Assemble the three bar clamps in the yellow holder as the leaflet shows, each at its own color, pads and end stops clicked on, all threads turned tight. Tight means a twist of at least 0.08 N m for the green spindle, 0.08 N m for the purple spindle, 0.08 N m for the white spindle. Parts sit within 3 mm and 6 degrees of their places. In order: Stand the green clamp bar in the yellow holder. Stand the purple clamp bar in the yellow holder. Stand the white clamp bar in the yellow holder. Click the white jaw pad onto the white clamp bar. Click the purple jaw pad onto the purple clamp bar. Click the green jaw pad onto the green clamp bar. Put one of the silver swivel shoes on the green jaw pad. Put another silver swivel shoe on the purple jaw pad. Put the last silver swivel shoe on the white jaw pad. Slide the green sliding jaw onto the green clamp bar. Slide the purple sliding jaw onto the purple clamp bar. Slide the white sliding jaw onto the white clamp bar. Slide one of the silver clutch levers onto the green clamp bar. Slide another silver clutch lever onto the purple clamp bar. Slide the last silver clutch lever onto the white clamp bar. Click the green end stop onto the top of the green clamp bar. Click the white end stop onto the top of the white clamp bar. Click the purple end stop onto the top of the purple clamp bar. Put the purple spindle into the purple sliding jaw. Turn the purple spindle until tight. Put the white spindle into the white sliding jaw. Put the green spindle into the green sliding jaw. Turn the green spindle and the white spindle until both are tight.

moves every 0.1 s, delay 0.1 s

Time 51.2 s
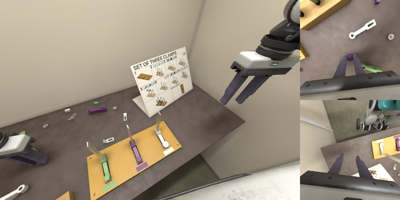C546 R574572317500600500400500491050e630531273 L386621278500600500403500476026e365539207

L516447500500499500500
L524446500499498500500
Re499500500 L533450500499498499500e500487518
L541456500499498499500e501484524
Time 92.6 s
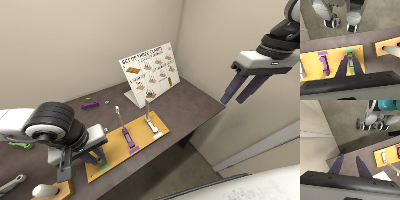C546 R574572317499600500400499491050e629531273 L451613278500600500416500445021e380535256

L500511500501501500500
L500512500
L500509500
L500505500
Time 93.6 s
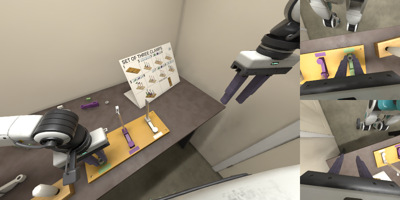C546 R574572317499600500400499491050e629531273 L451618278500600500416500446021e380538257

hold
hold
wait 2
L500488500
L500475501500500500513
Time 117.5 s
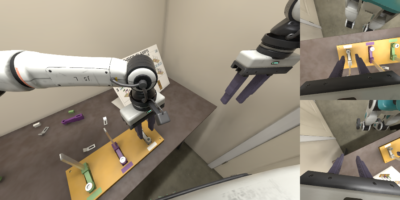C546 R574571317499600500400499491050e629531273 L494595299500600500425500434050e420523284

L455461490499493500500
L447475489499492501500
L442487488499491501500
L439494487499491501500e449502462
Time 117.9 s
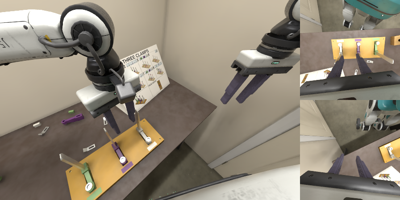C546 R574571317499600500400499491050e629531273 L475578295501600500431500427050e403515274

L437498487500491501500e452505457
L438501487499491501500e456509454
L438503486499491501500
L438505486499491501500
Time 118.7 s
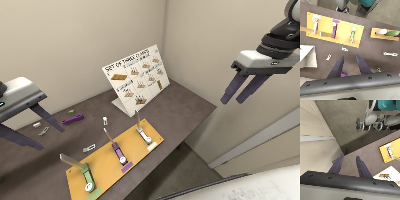C546 R574571317499600500400499491050e629531273 L421578282501600500454501411050e368526230

L439515487499491501500
L439516487500491501500
L439518487500491501500
L440520486499491501500
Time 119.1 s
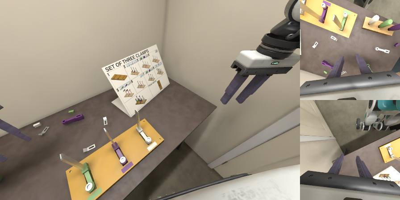C546 R574571317499600500400499491050e629531273 L395584276501600500467501406050e365534209

L441521487499491502500
L441523488500492502500
L441525487500492501500
L442526487500491501500
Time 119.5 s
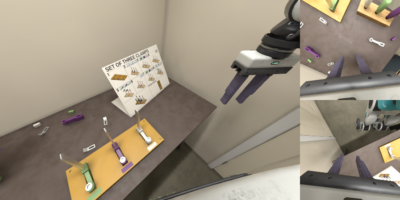C546 R574571317499600500400499491050e629531273 L372591271501600500478500402050e366537196

L443528488500491502500
L449528489499493502500
L458526490499494501500
L472523493500496501500
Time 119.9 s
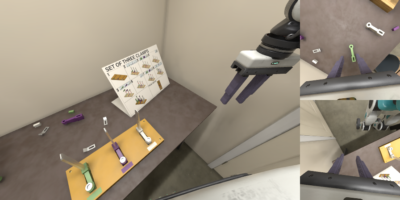C546 R574571317499600500400499491050e629531273 L345604265501600500492500400050e367537194

L485519496
L493511498
hold
L499501500500499501500
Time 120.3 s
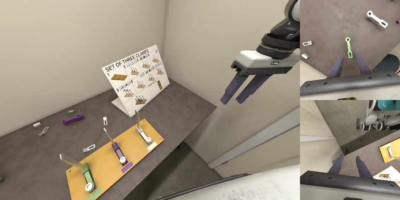C546 R574571317499600500400499491050e629531273 L337611263501600500495500400050e367538195

hold
hold
L500507499
L500514499
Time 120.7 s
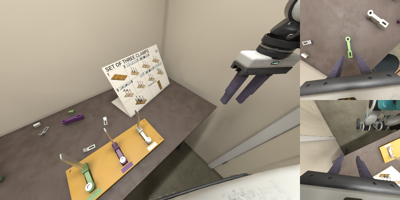C546 R574571317500600500400500491050e629531273 L337612263500600500496500400050e367538195

L500519499
L500522500
L500519500
L500512500
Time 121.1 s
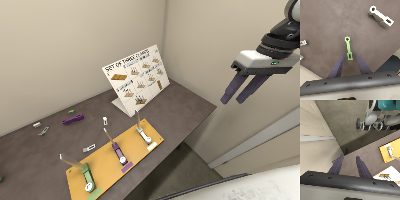C546 R574571317499600500400499491050e629531273 L337618263500600500496500400050e367538195

L500506500
hold
hold
L500500499500500500460
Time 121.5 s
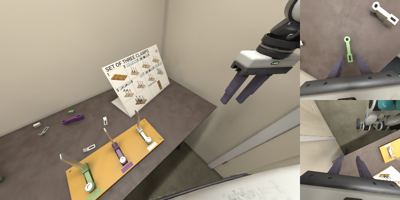C546 R574571317499600500400499491050e629531273 L337623263500600500496500400050e366538196

L500500499500500500460
L500500500500500500460
hold
L500500500500500500467
hold
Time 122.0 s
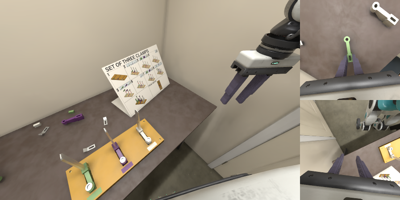C546 R574571317499600500400499491050e629531273 L337623263500600500496500400020e366538196

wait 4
L503493500500501500500
L508485501500502500500
L518479502500504500500
L531477503500507499500
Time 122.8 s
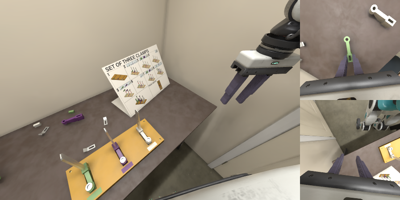C546 R574571317500600500400500491050e630531273 L338621263500600500495500400020e367538195

L542475504500510499500
L548472504500512499500
L551472504500513499500
L553473504499513499500
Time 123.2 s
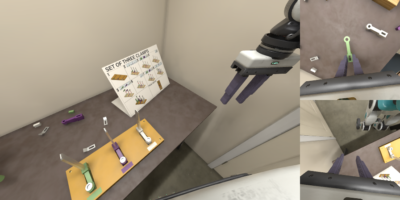C546 R574571317500600500400500491050e629531273 L353611264500600500483500402020e368537190

L554473504499513499500
L554473505500513498500
L553473505500513498500
L554473504499513499500
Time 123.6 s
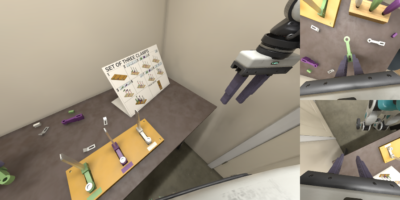C546 R574571317500600500400500491050e629531273 L379597267500600500461500408020e367537193

L554473504499513499500
L554473505499513498500e497493537
L554473505499513498500e500488544
L554473504499513499500e502485548
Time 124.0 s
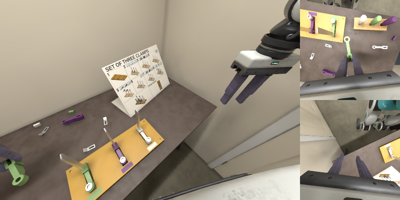C546 R574572317500600500400500491050e629531273 L403585269500600500444500417020e365536206

L553474504500513499500
L551476505500512499500
L545481504499510498500
L536487503499509498500
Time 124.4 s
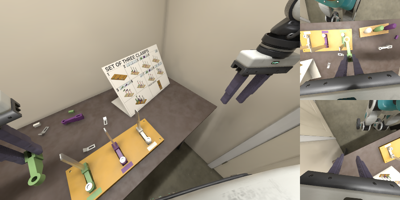C546 R574571317500600500400500491050e629531273 L423575270500600500430500428020e368528228

L522497502
L511505501500502499500
L504505500
hold
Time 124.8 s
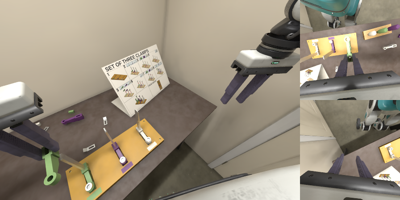C546 R574571317500600500400500491050e629531273 L435571272501600499423500436020e371525239

hold
hold
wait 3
L500505500
L500511501
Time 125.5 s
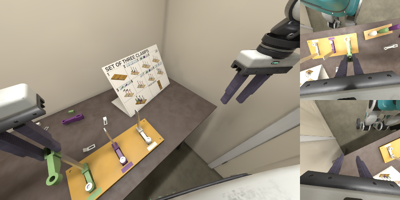C546 R574571317499600500400499491050e629531273 L436573272501600499423500436020e371525239

L500512501
L500510500
L500511499e500501498
L500514500
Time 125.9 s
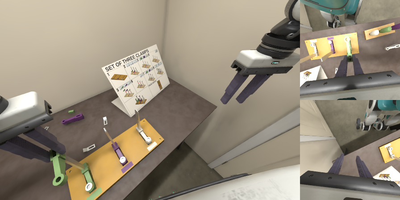C546 R574571317499600500400499491050e629531273 L436578272501600499423500436020e371527238

L500520500
L500528500
L500532500
L500534500
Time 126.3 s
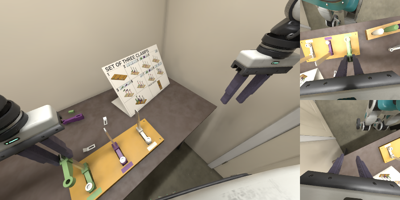C546 R574571317499600500400499491050e629531273 L436587272501600499423500436020e370531238

L500535500
L500535499
L500531499
L500526500e500507499
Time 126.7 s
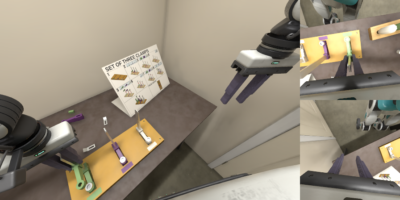C546 R574571317499600500400499491050e629531273 L436605272501600499423500436020e370538237

L500520500
L500513500
hold
L500501500
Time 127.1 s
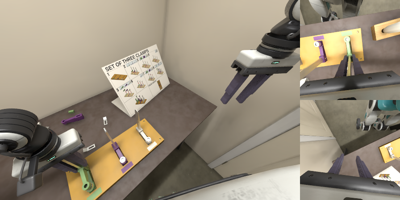C546 R574571317500600500400500492050e629531273 L436612272501600499423500436020e369541236

hold
hold
L500501499500500500517
hold
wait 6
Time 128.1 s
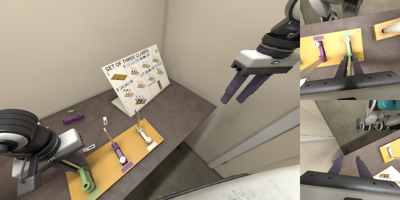C546 R574571317499600500400499491050e629531273 L436612272501600499423500436030e369541236

L500500500
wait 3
L499490502500499500500
L496480506500496500513
L488482517500489500500
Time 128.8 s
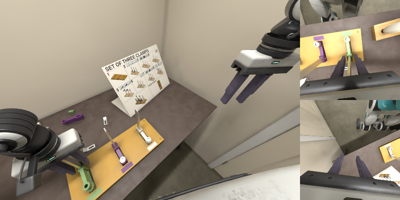C546 R574571317500600500400500491050e629531273 L436611272501600499423500436037e369541236

L479490528500481500500
L467496536500474501500
L458500541500469501500
L455502542500467501500
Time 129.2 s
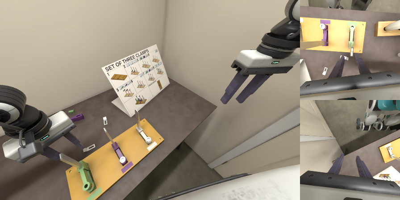C546 R574571317499600500400499491050e629531273 L426605283501600499444500417050e369539235

L455502543501466501500
L458502546501466501500e504498512
L462503550501465501500e509497523
L472503556501466502500
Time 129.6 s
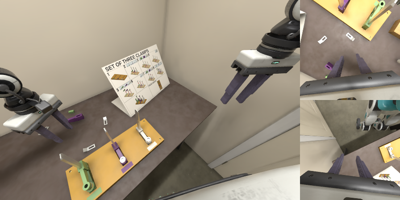C546 R574571317500600500400500491050e629531273 L407606302501600499492499400050e370539237

L482504558501468502500
L493505553501473502500
L502506544501479501500
L504509529502487501500
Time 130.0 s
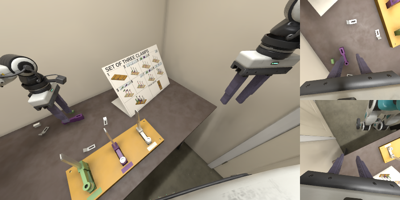C546 R574572317500600500400500491050e629531273 L398608323501600498536498407050e378540254

L503511515502494501500
L502508506501498501500
hold
hold
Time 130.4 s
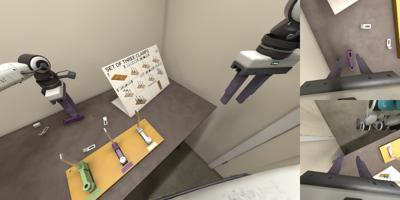C546 R574572317500600500400500491050e629531273 L399612334500600499551499414050e384542261

hold
hold
L500506500501501500500
L501513500
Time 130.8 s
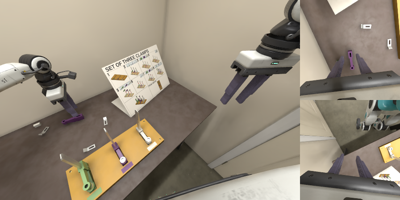C546 R574572317500600500400500491050e629531273 L399612334500600500551500414050e384542261

L501519499500501500500
L501522500
L500518500
L500512500
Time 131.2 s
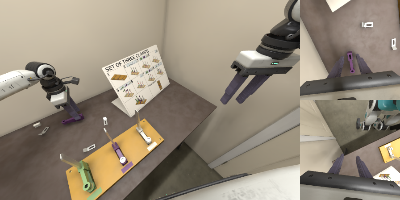C546 R574572317499600500400499491050e629531273 L399619334500600500550500413050e384545261

L500506500
hold
hold
L500500500500500500460
L500500500500500500460
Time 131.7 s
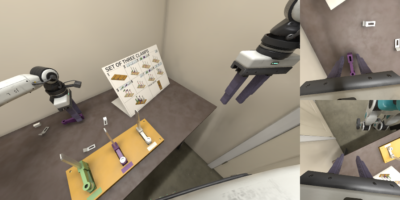C546 R574572317499600500400499491050e629531273 L399623334500600500550500413050e384546261

L500500500500500500460
L500500500500500500460
L500500500500500500474
hold
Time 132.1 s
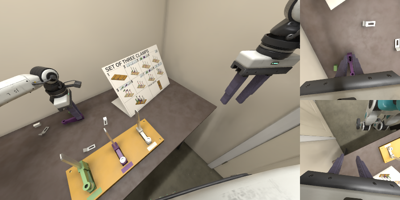C546 R574572317499600500400499491050e629531273 L399623334500600500550500413020e384546261

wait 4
L502493499500499500500
L505485496500496500500
L513476491500489500500
L522471485500482500500
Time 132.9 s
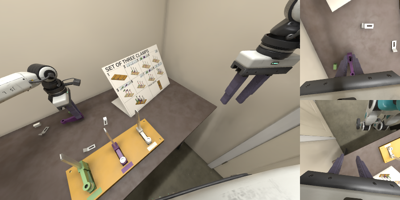C546 R574572317500600500400500491050e629531273 L401619333500600500554500416020e383545260

L530468480500476500500
L535466476499472500500
L537465474499470500500e497484498
L538464473499469500500e500483500
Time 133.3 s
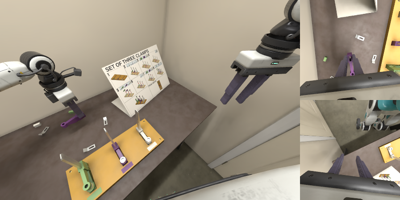C546 R574572317500600500400500491050e629531273 L413606325499600501578501438020e380540257

L538465473499469499500e502484502
L538465473499469499500
L539465473498469499500
L539464473498470499500
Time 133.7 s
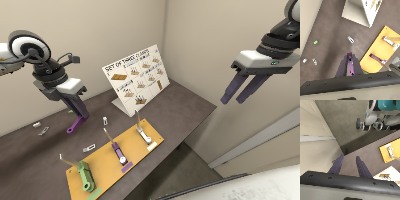C546 R574571317500600500400500491050e629531273 L431588312500600501599500487020e381533257

L539465473499470500500
L539466474499469500500
L538469474499469499500
L537474475499471499500
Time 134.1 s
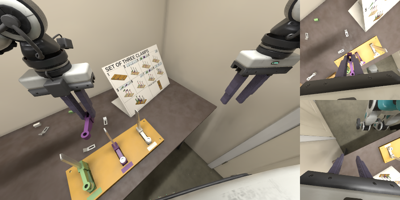C546 R574571317500600500400500491050e629531273 L448574301500600500594500534020e385524262

L530486480499476499500
L522497485499483499500e510488505
L513507492499490499500
L506513497499496500500
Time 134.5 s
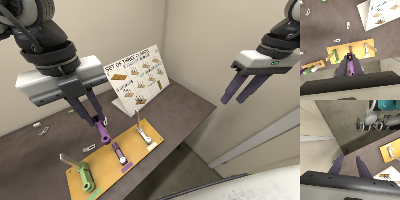C546 R574571317500600500400500491050e629531273 L459569293501600500580500560020e391517265

L502510499
hold
hold
hold
hold
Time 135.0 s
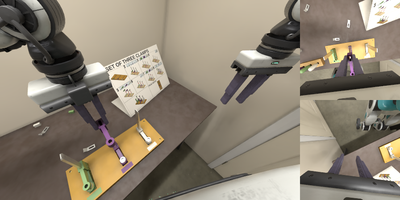C546 R574571317500600500400499491050e629531273 L461572292501600499578500563020e392518266

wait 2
L499505501500499499500
L499510501
L500511500
L500509500
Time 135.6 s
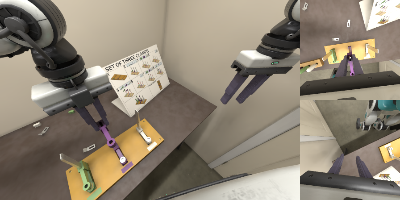C546 R574571317499600500400499491050e629531273 L461575293502600499577499564020e391519266

L500511500
L500515500
L500521500
L500528500
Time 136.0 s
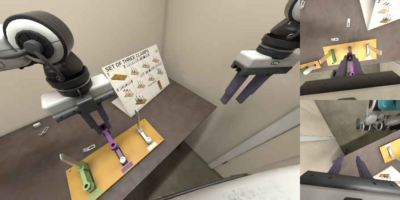C546 R574571317499600500400499491050e629531273 L461582293501600499577500564020e390522266

L501532500
L500534500
L500535500
L500534500
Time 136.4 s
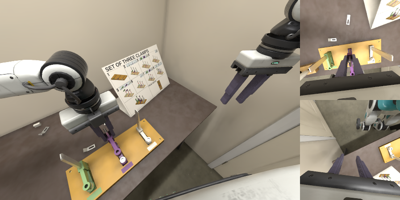C546 R574571317499600500400499491050e629531273 L461597293501600499577500564020e390529267

L500531500
L500527500
L501520500
L501512500
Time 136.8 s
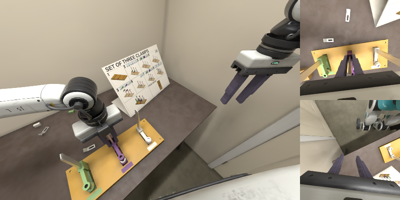C546 R574571317500600500400500491050e629531273 L461610293501600499577500564020e390537267

L500505500
L500501500
hold
hold
L500500500500500500517
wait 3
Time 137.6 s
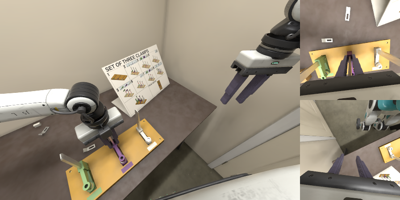C546 R574571317500600500400500491050e629531273 L461612293501600499577500564020e390538268

hold
hold
hold
hold
L500489500
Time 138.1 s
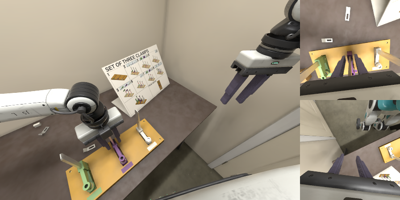C546 R574571317500600500400500491050e629531273 L461612293501600499577500564037e390538268

L500476500500500500513e499484499
L500461499
L498450499
L495444497499502500500
